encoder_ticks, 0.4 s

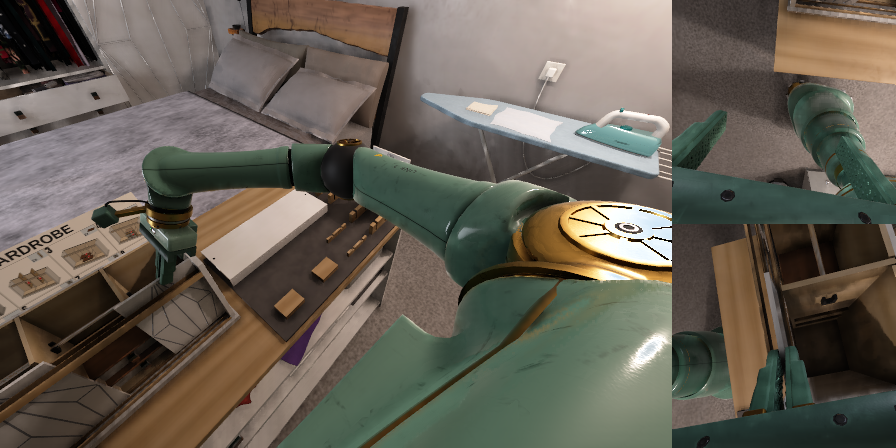R joints 77 18 -80 71 119 -83 -26, 521 1 1050, -6 48 -88, 99 13 0, 5. L joints 91 84 -84 142 130 -113 95, 280 320 1132, 0 0 -100, 0 -100 0, 110. Torso joints 443. Base. Head -43 46. Camera 94 -54 1482, 51 -47 -72, -68 -73 0
2920,2247,1140,2854,3400,1107,1757,5,3087,3001,1092,3660,3531,760,3130,110,443,0,0,2048,1560,2573

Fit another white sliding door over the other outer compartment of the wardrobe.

2910,2247,1141,2850,3394,1113,1747,0,3087,3001,1092,3660,3531,760,3130,110,443,0,0,2048,1561,2574
